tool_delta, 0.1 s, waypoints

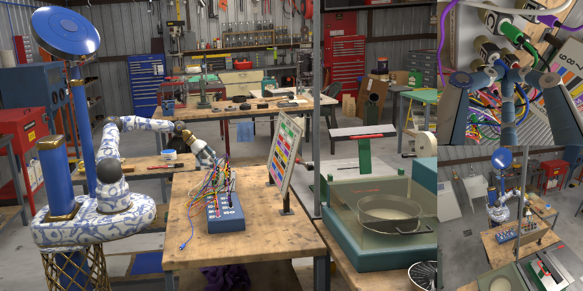R -67 651 1963, 65 74 -15, 72 -67 -19, 5, tips 0 -17 147, 7 0 142, -7 0 142. Base. Camera 1685, -2 27 96, 100 7 0

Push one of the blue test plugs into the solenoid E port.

R500496504500500500502t500501500i483496489m515498491 B500500500
